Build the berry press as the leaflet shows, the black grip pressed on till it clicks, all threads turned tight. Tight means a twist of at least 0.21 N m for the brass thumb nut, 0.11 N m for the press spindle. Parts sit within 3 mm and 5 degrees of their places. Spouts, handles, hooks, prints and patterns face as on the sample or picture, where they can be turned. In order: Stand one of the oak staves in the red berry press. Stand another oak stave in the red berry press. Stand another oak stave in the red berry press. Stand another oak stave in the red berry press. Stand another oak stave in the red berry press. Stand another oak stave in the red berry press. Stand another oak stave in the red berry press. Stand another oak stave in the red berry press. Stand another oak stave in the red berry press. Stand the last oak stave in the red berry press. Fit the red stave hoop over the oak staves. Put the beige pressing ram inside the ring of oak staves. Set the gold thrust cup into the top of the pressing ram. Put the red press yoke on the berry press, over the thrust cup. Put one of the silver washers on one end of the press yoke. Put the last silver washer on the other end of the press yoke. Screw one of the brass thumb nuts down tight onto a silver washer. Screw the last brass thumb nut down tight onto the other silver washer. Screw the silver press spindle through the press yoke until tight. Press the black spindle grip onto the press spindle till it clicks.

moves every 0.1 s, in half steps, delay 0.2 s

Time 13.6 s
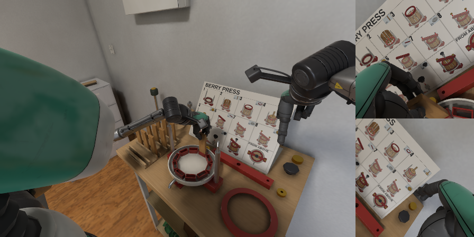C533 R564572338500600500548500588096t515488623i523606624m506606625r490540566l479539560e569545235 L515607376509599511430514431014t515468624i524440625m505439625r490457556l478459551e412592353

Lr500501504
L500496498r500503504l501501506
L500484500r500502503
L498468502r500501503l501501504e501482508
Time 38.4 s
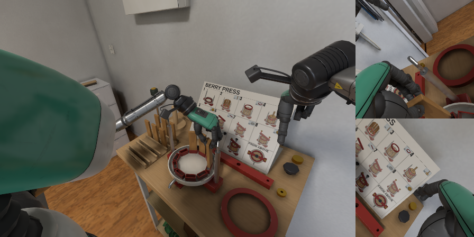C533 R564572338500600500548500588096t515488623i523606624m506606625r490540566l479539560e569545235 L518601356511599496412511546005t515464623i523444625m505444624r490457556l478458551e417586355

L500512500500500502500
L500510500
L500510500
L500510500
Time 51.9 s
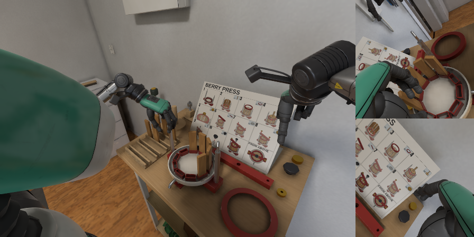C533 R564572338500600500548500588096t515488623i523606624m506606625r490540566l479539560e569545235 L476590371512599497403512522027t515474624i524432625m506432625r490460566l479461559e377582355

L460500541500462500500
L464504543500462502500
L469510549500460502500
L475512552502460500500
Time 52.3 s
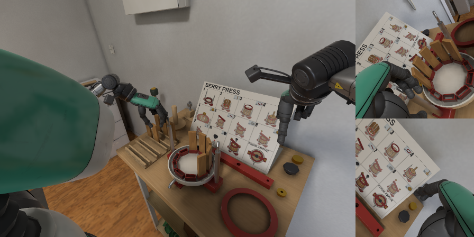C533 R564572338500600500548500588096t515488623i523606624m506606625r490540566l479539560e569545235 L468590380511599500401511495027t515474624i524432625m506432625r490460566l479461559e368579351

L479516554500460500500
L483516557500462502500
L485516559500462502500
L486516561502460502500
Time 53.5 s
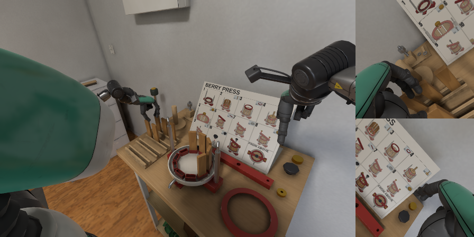C533 R564572338500600500548500588096t515488623i523606624m506606625r490540566l479539560e569545235 L459604412507599508430510430027t515474624i524432625m506432625r490460566l479461559e367581351

L500502498500500500500
hold
hold
L498510500502500500500
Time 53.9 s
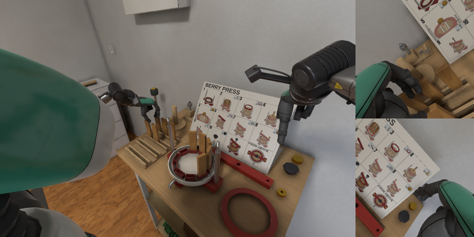C533 R564572338500600500548500588096t515488623i523606624m506606625r490540566l479539560e569545235 L459605412507599508430511430027t515474624i524432625m506432625r490460566l479461559e367581350

L498524498506500499500
L498538498508500499500e483504490
L498544498i499501500
L498540500t500496500i499505500m500504500
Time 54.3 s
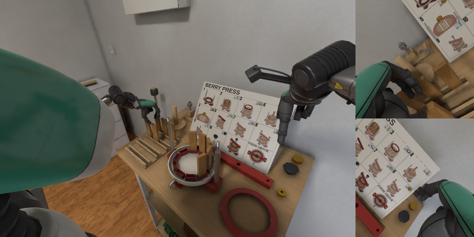C533 R564572338500600500548500588096t515488623i523606624m506606625r490540566l479539560e569545235 L459609412507599511430513430027t515474624i524432625m506432625r490460566l479461559e365582349

L500530500i500505500
L500516502t500496500i500505500m500504500
L500506500t500496500i500505500m500504500
Li500505500m500504500
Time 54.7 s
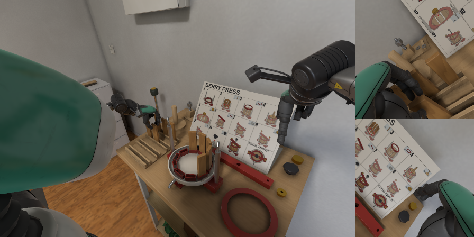C533 R564572338500600500548500588096t515488623i523606624m506606625r490540566l479539560e569545235 L459616412507599512430514430018t515470624i524438625m506437625r490460566l479461559e364583348

Lt500497500i500505500m500504500
Lt500497500i500505500m500504500
Lt500496500i500505500m500504500
Lt500501500i500500499m500504500
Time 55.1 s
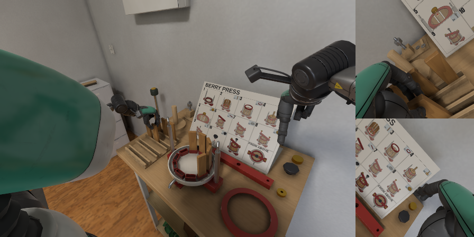C533 R564572338500600500548500588096t515488623i523606624m506606625r490540566l479539560e569545235 L459616412507599512430514430011t515467624i524443626m506441625r490460566l479461559e364583348

L498486500t500496499i499503499m500501500
L500468498t502477491i497512495m499508495r500500498l500500499
L504458496502508500500t505460480i496520491m499516490r500500497l500500497
L511462493500516500500t507454472i495524487m499521487r500500497l501500497
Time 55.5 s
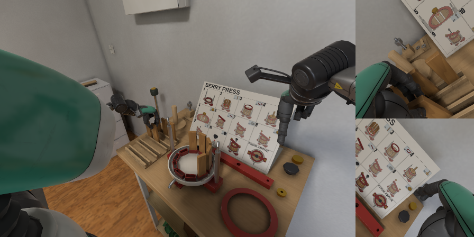C533 R564572338500600500548500588096t515488623i523606624m506606625r490540566l479539560e569545235 L459613412507599512430514430008t515467624i523445625m506443625r490460565l479461559e364583348

L517466489500526500500t507456473i496525487m498520488r500500497
L523466486500534500500i498526487r500500497l501499498
L528466482500538500500t508457474i495525487r500500497l500500498
L528466482498538500500r500500497l500500498
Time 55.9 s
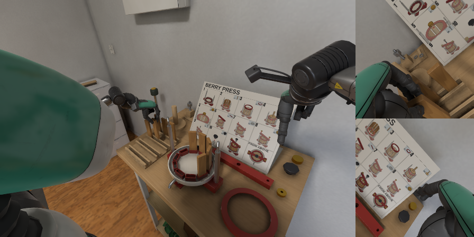C533 R564572338500600500548500588096t515488623i523606624m506606625r490540566l479539560e569545235 L463605410509599511417514446005t514464623i523445625m506443624r490460561l479460555e366581350

L528470480498540500500r500499497l500500498
L528472482500540500500
L528476482500540500500i494523488r500499498l500499498
L528474484500540500500
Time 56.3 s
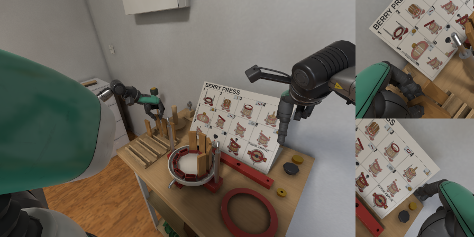C533 R564572338500600500548500588096t515488623i523606624m506606625r490540566l479539560e569545235 L468600406511599508407513467005t514465624i524445625m507443624r490459558l479460553e372581353

L528476484500540500500
L528478482500540500500r499499499l500499499
L528482482498540500500
L528482482498540500500
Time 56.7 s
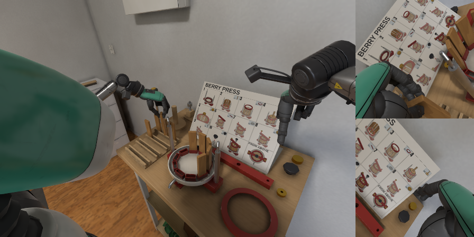C533 R564572338500600500548500588096t515488623i523606624m506606625r490540566l479539560e569545235 L474595403513599504401513494005t514465624i524445625m507443624r490459557l478459552e380580356

L530486483500540500500r500498499e549484512
L532486483500538500500
L532490481500538500500
L530494479500540500500
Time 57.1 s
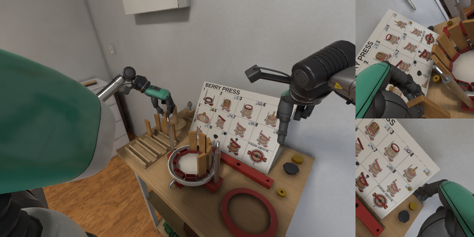C533 R564572338500600500548500588096t515488623i523606624m506606625r490540566l479539560e569545235 L480592400513599500403513522005t514465624i524445625m507443624r490457556l478459551e391578359

L530498477500540500500
L530500477500540500500
L528504474500540500500
L527508470500538502500
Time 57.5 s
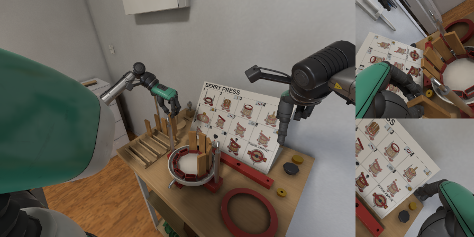C533 R564573338500600500548500588096t515488623i523606624m506606625r490540566l479539560e569545235 L486592395512599496413513548005t514465624i524445625m507443624r490457556l478459551e402575360

L525512468500538502500t509456473i494524487m498521488l500499500
L523512466500540500500
L519512464500540500500
L516516459500538500500
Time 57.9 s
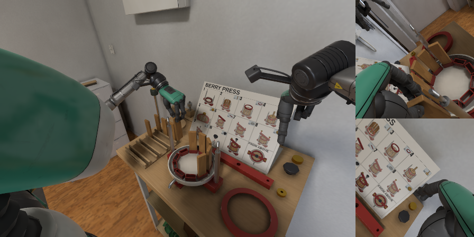C533 R564572338500600500548500588096t515488623i523606624m506606625r490540566l479539560e569545235 L491594389510599493430512570005t514465624i524445625m507443624r490457556l478458551e413573359

L513522463500536500500
L509524469500532500500
L506522478500524502500
L503518488500514502500
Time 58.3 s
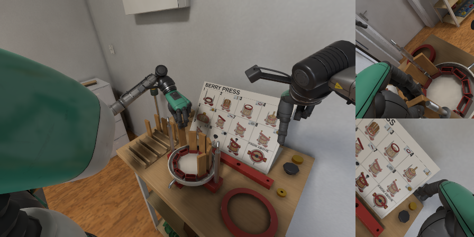C533 R564572338500600500548500588096t515488623i523606624m506606625r490540566l479539560e569545235 L494598381508599491450512586005t514465624i524445625m507443624r490457556l478458551e420574357

L501512494498508500500
hold
L500500500
hold
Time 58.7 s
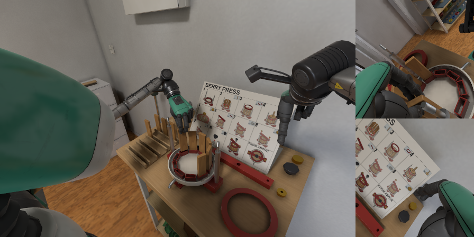C533 R564572338500600500548500588096t515488623i523606624m506606625r490540566l479539560e569545235 L494601380507599489456512589005t514465624i524445625m507443624r490457556l478458551e422574356

hold
hold
L498502500502494502500
L498504502502484504500
L498508502502484504500t510456473m498521487
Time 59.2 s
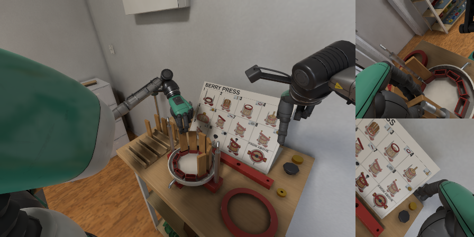C533 R564572338500600500548500588096t515488623i523606624m506606625r490540566l479539560e569545235 L494600380507599489456512589005t514465624i524445625m507443624r490457556l478458551e422574356

L500510502
L500512500
L500510500
L500510500
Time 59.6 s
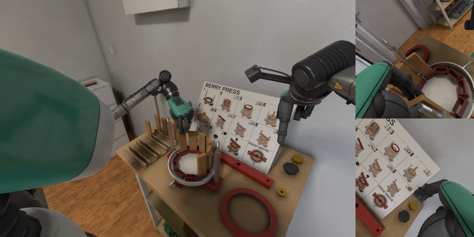C533 R564572338500600500548500588096t515488623i523606624m506606625r490540566l479539560e569545235 L494603380505599491449510585005t515465624i524445625m506444624r490457556l478458551e420576357

L500510500e494500501
L500512498
L500510500t509459477i495522489m498519489
L500510500t504480493i498510496m499509496
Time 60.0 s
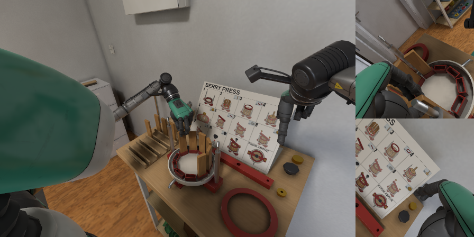C533 R564573338500600500548500588096t515488623i523606624m506606625r490540566l479539560e569545235 L494605380505599491449510585005t515465624i524445625m506444624r490457556l478458551e419577357

L498510500t500501500i501500500m499500500
L498508498i500499500m500499500
Lt500501500i500498500m500498500
L500500500t500501499i499498499m500498499
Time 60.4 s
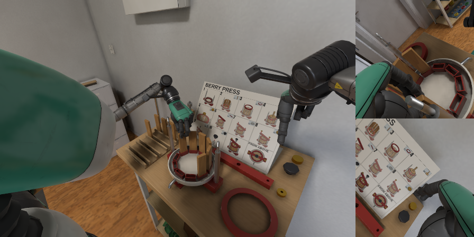C533 R564572338500600500548500588096t515488623i523606624m506606625r490540566l479539560e569545235 L494607380505599491449510585009t515467624i524444626m506443625r490457556l478458551e419578357

Lt500503499i500496499m500496499
Lt500508500i500490500m500491500r500502504l501502503
Lt500506501m500492501r500501503l500501503
Lr500502506l500501504
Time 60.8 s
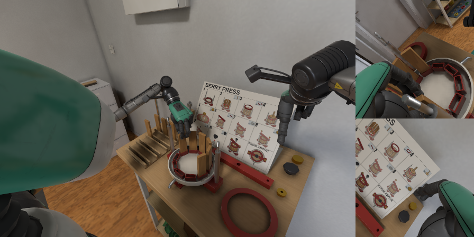C533 R564572338500600500548500588096t515488623i523606624m506606625r490540566l479539560e569545235 L494608380505599491449510585015t515470623i524440625m506439624r490457556l478458551e419578357

Lr500501503
L500492500l501502504
L500476500500498500500r500500502
L500462504500494500500l501501503
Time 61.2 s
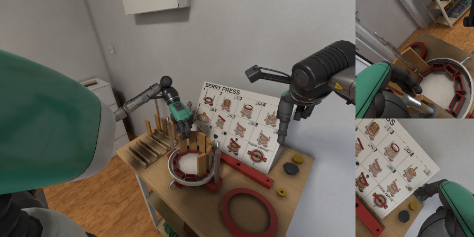C533 R564572338500600500548500588096t515488623i523606624m506606625r490540566l479539560e569545235 L494607380505599491449510585027t515475624i524433625m506432625r490459562l478460556e419578357

L497460514500486500500r500500502
L492464525500476500500r500500502
L481470536500466500500r500500502l500500501
L472474542500462500500
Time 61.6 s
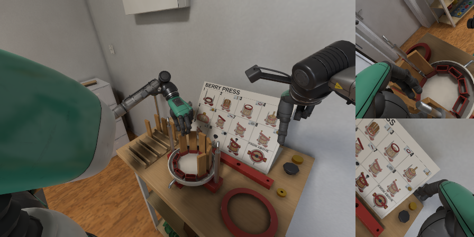C533 R565572338500600500548500588096t515488623i523606624m506606625r490540566l479539560e569545235 L493600383506599491441510580027t515475624i524433625m506432625r490459564l479461559e418575358

L466480543500460500500r500501501
L464482539500460500500
L463486537500458500500
L463490535500460500500e438504500
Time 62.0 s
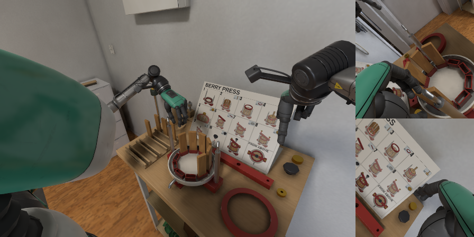C533 R564572338500600500548500588096t515488623i523606624m506606625r490540566l479539560e569545235 L487596391508599493421510561027t515475624i524432625m506432625r490460566l478461560e408575359

L463492533502460500500
L463494531502460500500
L463494531500460500500
L465496531500460500500
